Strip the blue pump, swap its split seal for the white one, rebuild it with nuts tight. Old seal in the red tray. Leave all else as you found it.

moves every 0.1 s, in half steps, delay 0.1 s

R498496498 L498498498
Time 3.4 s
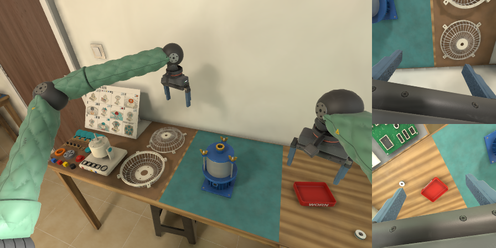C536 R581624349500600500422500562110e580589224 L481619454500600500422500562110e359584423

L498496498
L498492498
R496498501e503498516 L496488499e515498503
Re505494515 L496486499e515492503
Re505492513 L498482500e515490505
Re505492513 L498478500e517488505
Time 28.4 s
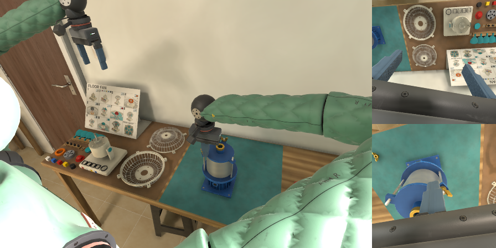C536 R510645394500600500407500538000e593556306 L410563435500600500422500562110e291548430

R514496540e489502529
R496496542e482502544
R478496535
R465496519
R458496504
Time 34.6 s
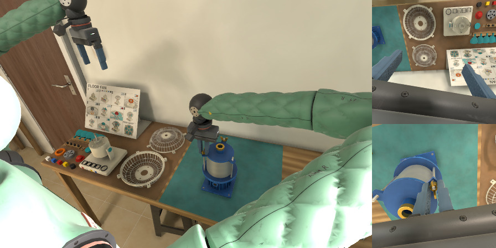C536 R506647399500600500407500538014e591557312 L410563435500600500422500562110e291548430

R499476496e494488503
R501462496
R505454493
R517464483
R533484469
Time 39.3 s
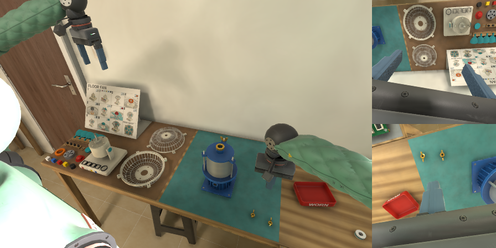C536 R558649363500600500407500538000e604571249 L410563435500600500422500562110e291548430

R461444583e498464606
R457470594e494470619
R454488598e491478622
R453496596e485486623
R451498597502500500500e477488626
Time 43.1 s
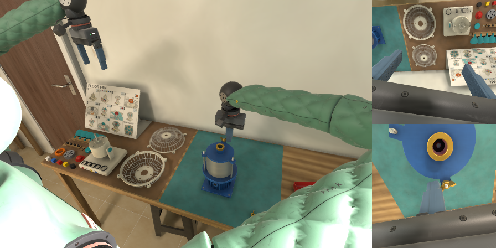C536 R534645415500600500407500538000e594563308 L410563435500600500422500562110e291548430

R478498533
R465496519e480498545
R456496504
R456496484
R465498468
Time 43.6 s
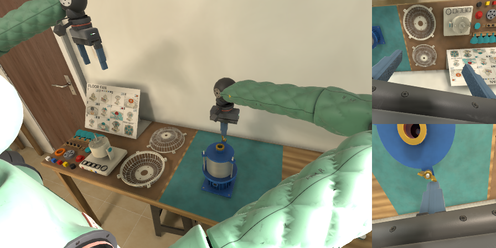C536 R527645422500600500407500538000e590562315 L410563435500600500422500562110e291548430

R486498458
R504496455
R523496459
R535498471e511502473
R542498488e507504484
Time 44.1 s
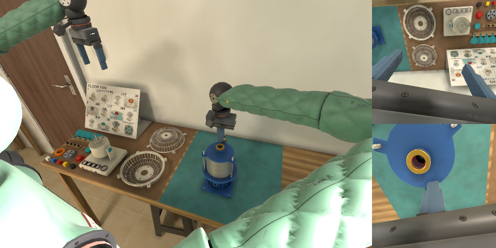C536 R526645412500600500407500537000e594562307 L410563435500600500422500562110e291548430

R542496508
R533498526
R519498537
R502498540
R482498536
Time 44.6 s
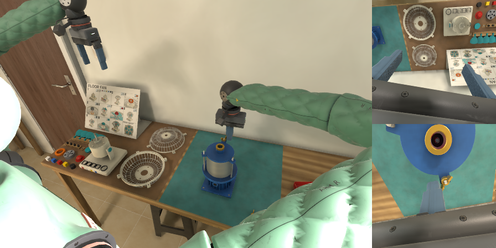C536 R535645417500600500407500538000e593563309 L410563435500600500422500562110e291548430

R466496523
R459496508e482494536
R457496490e488498525
R464496472e497500507
R480498459
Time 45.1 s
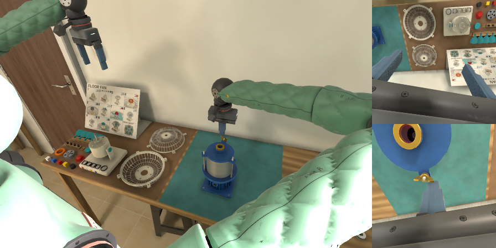C536 R525645421500600500407500538000e590561315 L410563435500600500422500562110e291548430

R497498452
R518496456
R532496467
R542498486
R545498504
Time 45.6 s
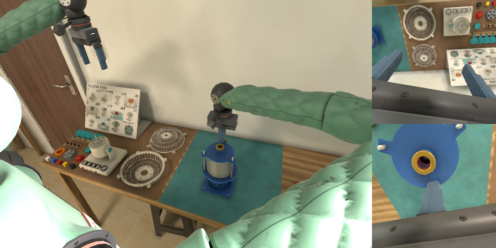C536 R528645411500600500407500538000e594562306 L410563435500600500422500562110e291548430

R537498522
R525498534
R506498540e484500542
R487496539
R468496526
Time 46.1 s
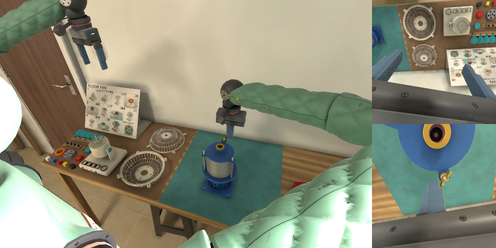C536 R534645419500600500407500538000e592562311 L410563435500600500422500562110e291548430

R460496514
R456496494
R461496475
R476498460
R491498455
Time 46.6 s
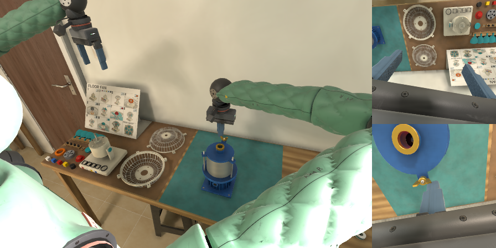C536 R524645419500600500407500538000e591562314 L410563435500600500422500562110e291548430

R503496465e506500487
R508496478
R504490489
R502484498
R504478501
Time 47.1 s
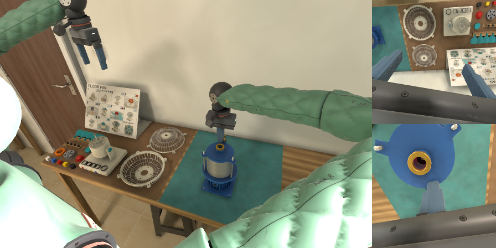C536 R524643413500600500407500538000e593560310 L410563435500600500422500562110e291548430

R511476504500500500534
R520484510
R523494516
R516504511
R507508505
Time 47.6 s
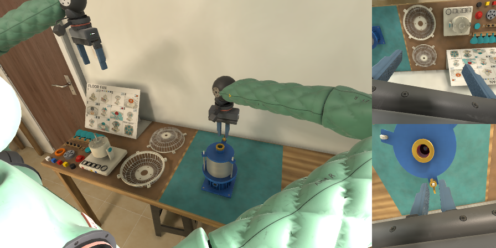C536 R528640416500600500407500538034e593560309 L410563435500600500422500562110e291548430

R502512500
R501516496
R501520496
R502520498e497512515
R500514498e495506515
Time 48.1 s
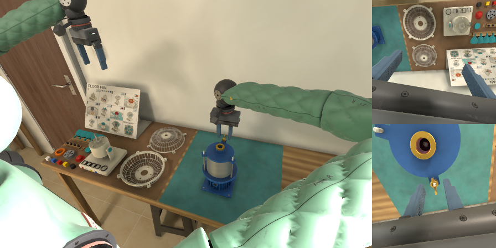C536 R529645417500600500407500538034e593563310 L410563435500600500422500562110e291548430

R499506496
hold
hold
R502496498500500500472
hold
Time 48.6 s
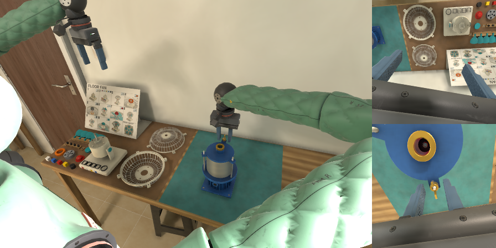C536 R529647416500600500407500538034e593563311 L410563435500600500422500562110e291548430

hold
hold
hold
hold
R502486498
R501472496
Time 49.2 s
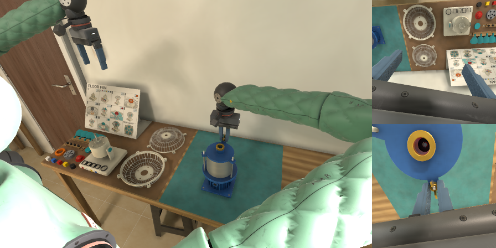C536 R529646417500600500407500538014e593563311 L410563435500600500422500562110e291548430

R501458494
R506454489
R515468473
R528486454
R544494431e523504437
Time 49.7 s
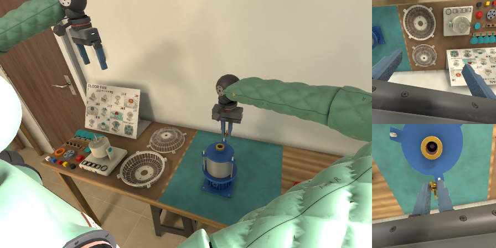C536 R532638411500600500407500538014e595560303 L410563435500600500422500562110e291548430

R557498412e528508413
R558502408e527514407
R557510406e523520406
R553532415e520532415
R545558428e516540434
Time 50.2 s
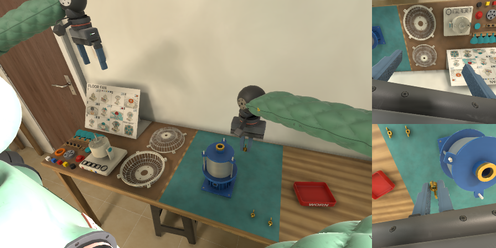C536 R547642387500600500407500538014e602564275 L410563435500600500422500562110e290548430

R533582447e511542461
R522598465e508546486
R516604475e507548497
R516608475e505550503
R514604475e505548503
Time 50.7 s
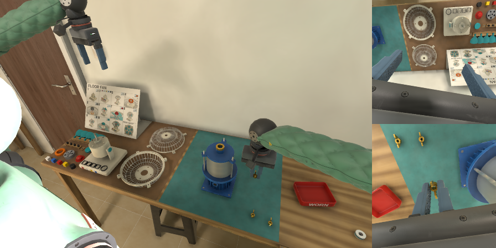C536 R554669377500600500407500538014e604576268 L410563435500600500422500562110e291548430

R510602478e505546505
R507592484e501540518
R504582489
R503562495
R502544498
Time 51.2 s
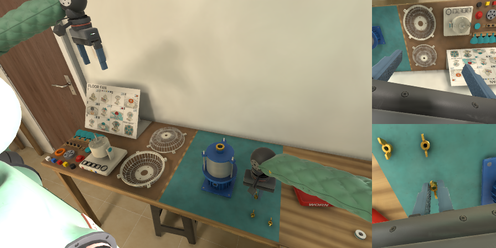C536 R556694374500600500407500538014e605586269 L410563435500600500422500562110e291548430

R500526498
R499512496
R499504496
hold
hold
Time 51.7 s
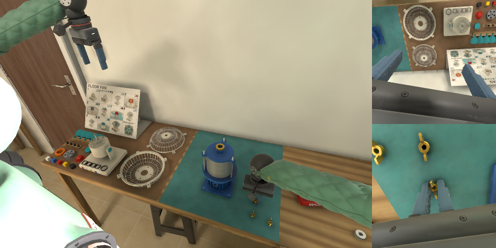C536 R556698374500600500407500538014e605588270 L410563435500600500422500562110e291548430

hold
R500498498500500500514
R500496498
hold
R500494498
R500486498
R500474498
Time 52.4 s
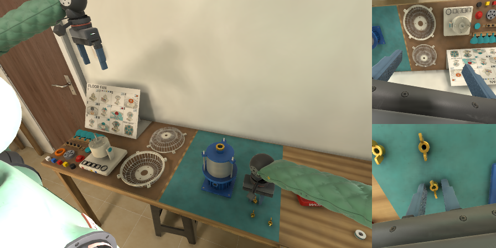C536 R556697374500600500407500538028e605588270 L410563435500600500422500562110e291548430

R500454498
R498432500500500500520e501470494
R493412505e498464500
R487400507e498460500
R485398509e498460500
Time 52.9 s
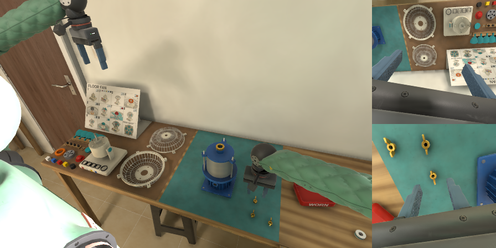C536 R555680375500600500407500538048e605580267 L410563435500600500422500562110e290548430

R484394511e496458509
R484398511e494462513
R484398511e496460509
R480400512e494460513
R475402517e494460522
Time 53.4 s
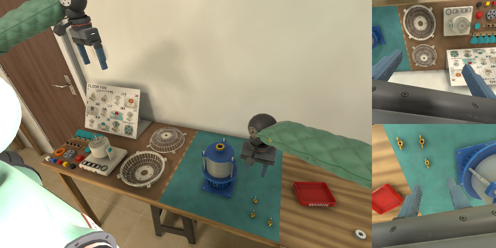C536 R551652378500600500407500538048e603568267 L410563435500600500422500562110e291548430

R461412530e489460549
R447432541e487466570
R433458554e482470589
R426480559e479478602
R427492557e478488598
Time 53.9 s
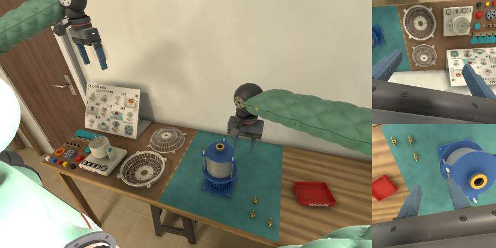C536 R537634390500600500407500538048e599558285 L410563435500600500422500562110e291548430

R434498549e476494590
R452510536e481502571
R468520522
R483540509
R496552501
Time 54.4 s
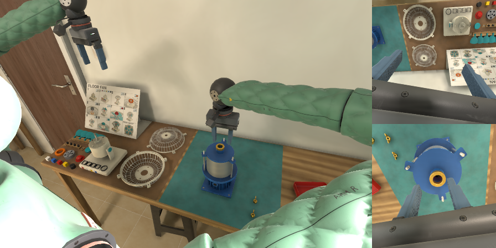C536 R523637401500600499407501538048e595558301 L410563435500600500422500562110e291548430

R502546498
R502534498
R499516496
R499506496
hold
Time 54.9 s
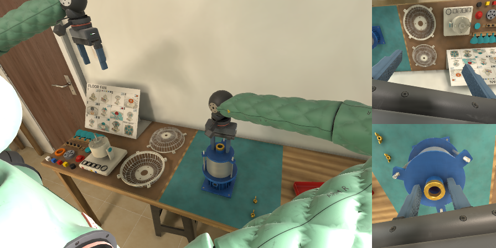C536 R523647401500600500407500538048e596563302 L410563435500600500422500562110e291548430

hold
R502496498500500500473
hold
R500498498
Re498500509
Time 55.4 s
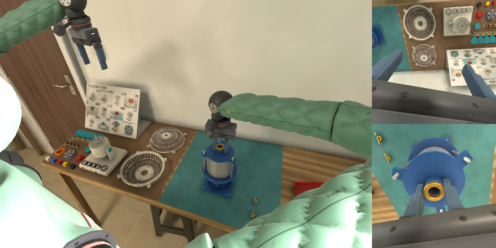C536 R523647401500600499407500538032e596563302 L410563435500600500422500562110e291548430

hold
hold
R499488496
R499476496
R502462498
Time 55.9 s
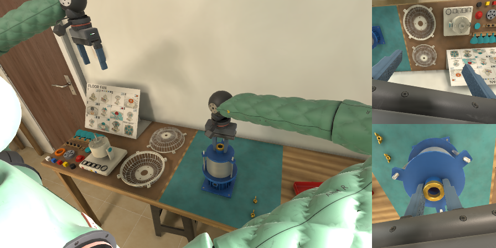C536 R523646401500600499407500538031e596561302 L410563435500600500422500562110e291548430

R502450498
R500450498e494482503
R503456506e495484505
R509470525e492492520
R517484548e487500537
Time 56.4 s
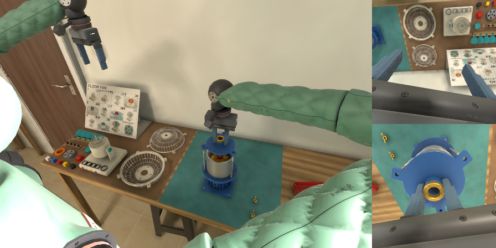C536 R523635402500600500407500538031e594556302 L410563435500600500422500562110e291548430

R523494569e483506552
R528496584e479514563
R530496592502500500500e474512568
R530500592e472514568
R532506594e469518573
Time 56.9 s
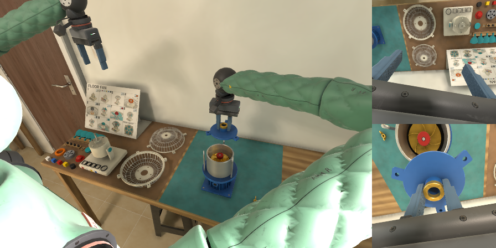C536 R530635425500600499407500538031e589558316 L410563436500600500422500562110e291548430

R531522590
R524548571
R519572555
R514590532e484558546
R506598511e490558532
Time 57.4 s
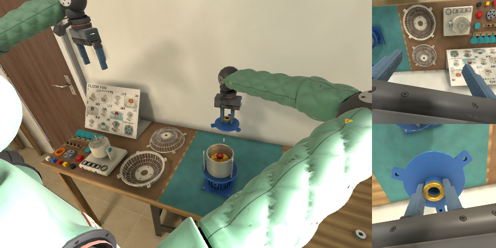C536 R537648446500600499407500538031e583568331 L410563435500600500422500562110e291548430

R502598500e491558528
R499602496e491560526
R500596498e490562524
R499596496e488562525
R501586496e488558523
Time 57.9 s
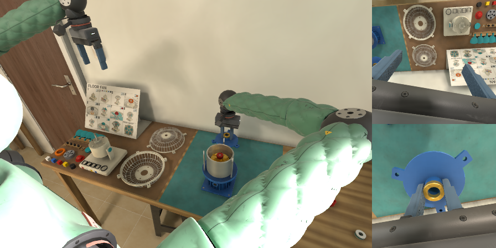C536 R537677447500600500407500538031e582582335 L410563435500600500422500562110e291548430

R502568498e489550518
R499550496e488538521
R499536496
R499520496
R500508498
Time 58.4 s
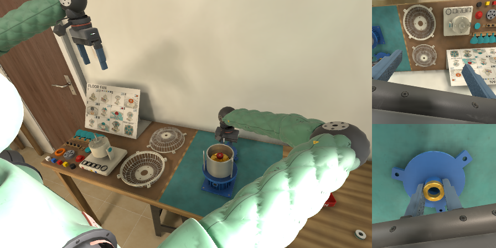C536 R537693446500600500407500538031e581590337 L410563435500600500422500562110e291548430

hold
hold
hold
R502498498500500500514
hold
hold
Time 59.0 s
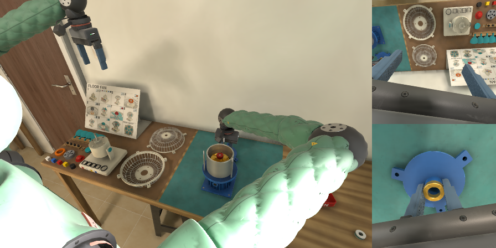C536 R537694446500600500407500537031e581590337 L410563435500600500422500562110e291548430

R500496498
R500486498
R499472496
R499450494500502500500
R499430494500504500480
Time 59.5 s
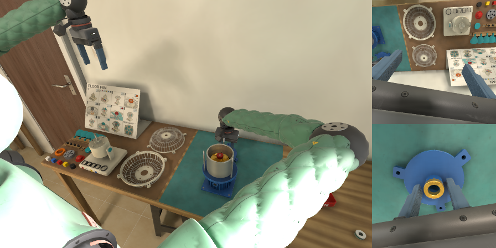C536 R537690446500600500407500538045e582587336 L410563435500600500422500562110e291548430

R496412491500510500500
R493400485500516500500e502452491
R491396483500520500500e502448489
R488392482500522500500e502450487
R485398476500522502500e500456490
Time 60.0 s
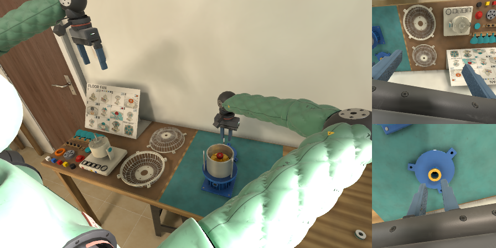C536 R535665444501600500413500550025e584572331 L410563435500600500422500562110e291548430

R484400468500522502500e501456485
R473416454500520500500e504458479
R459434436498520500500e506464477
R450460420498520500500e509472472
R447482414500520500500
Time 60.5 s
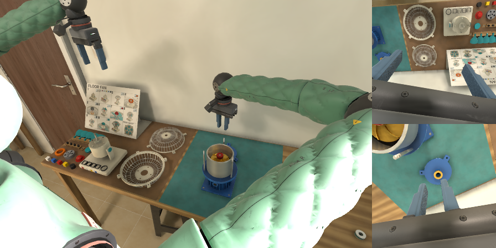C536 R527643432500600500425500567025e587559321 L410563435500600500422500562110e291548430

R450494418500520500500
R456500427500518502500
R465510446498514502500
R479522463498510500500
R488542478500506500500e498518513
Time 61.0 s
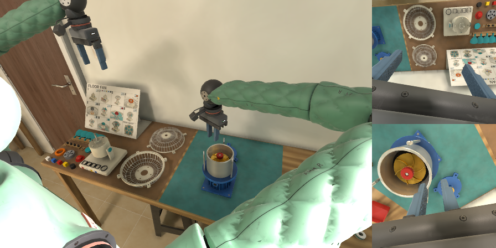C536 R516643413500600500437500578025e590558315 L410563435500600500422500562110e291548430

R496554491e497528519
R499548496e497528519
R500534498
R502518498500500500500
R501506496
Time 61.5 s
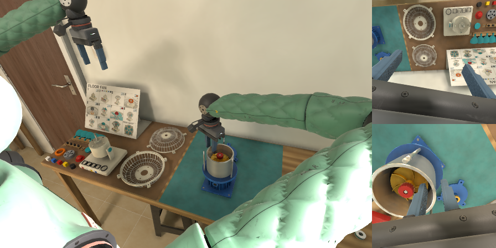C536 R514655412500600500438500579025e590563317 L410563435500600500422500562110e291548430

hold
R500498498500500500474
hold
hold
hold
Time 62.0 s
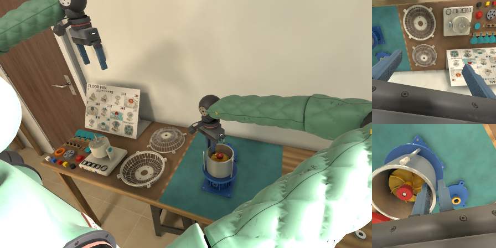C536 R514656412500600500438500579006e590563317 L410563435500600500422500562110e291548430

hold
hold
R502486498
R501472496
R499458496
R499444496
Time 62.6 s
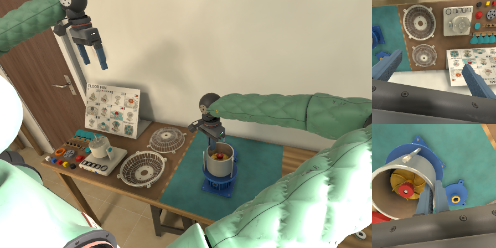C536 R514652412500600500439500579006e590561316 L410563435500600500422500562110e291548430

R500422498
R500408498e491458496
R502398498e491454494
R500398498e491460494
R500416502e488470502
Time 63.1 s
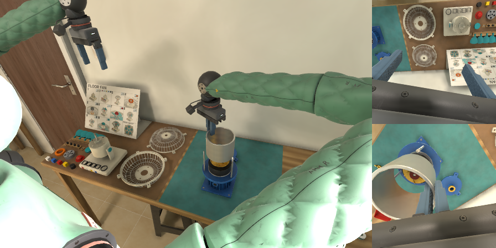C536 R514628412500600500439500579006e589550311 L410563435500600500422500562110e291548430

R498434513e486478513
R493462536e479488539
R485484562e470500565
R481498583e459508585
R480508596e452512593
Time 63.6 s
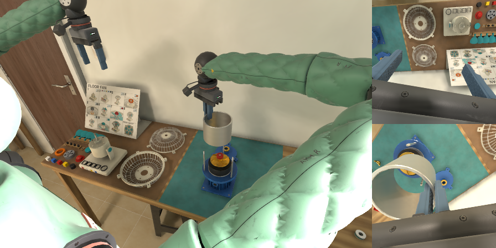C536 R511620425500600500438500579006e582546322 L410563435500600500422500562110e291548430

R480526596
R480544589
R484562576
R486576568
R487584561e457556573
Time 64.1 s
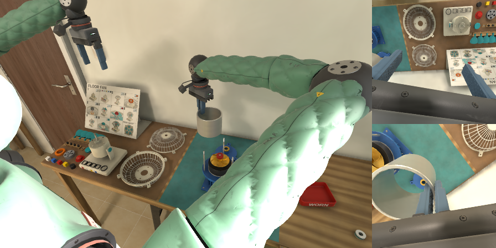C536 R506634450500600500438500579006e572556343 L410563435500600500422500562110e291547430

R487588561e455560572
R487586561e452566570
R487586558e452570566
R487588558e447572565
R490586553e445568561
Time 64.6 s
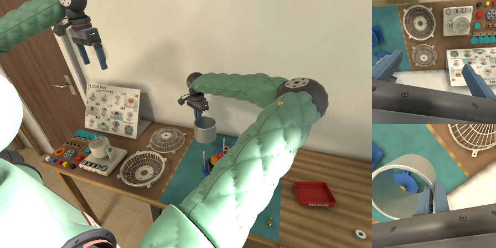C536 R502659467500600500438500579006e561571359 L410563435500600500422500562110e291547430

R493584538
R496574521
R500560508
R500544500
R501524496
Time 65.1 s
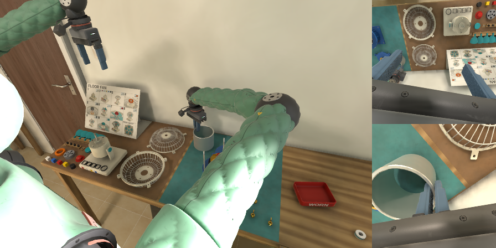C536 R501679474500600500438500579006e555583365 L410563435500600500422500562110e291547430

R501512496
hold
R501498496
hold
hold
R501500496500500500518
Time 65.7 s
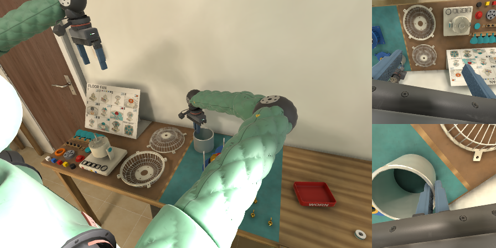C536 R501681474500600500438500579006e554585366 L410563435500600500422500562110e291548430

R501498496
hold
R502494498
R500486498
R500472498
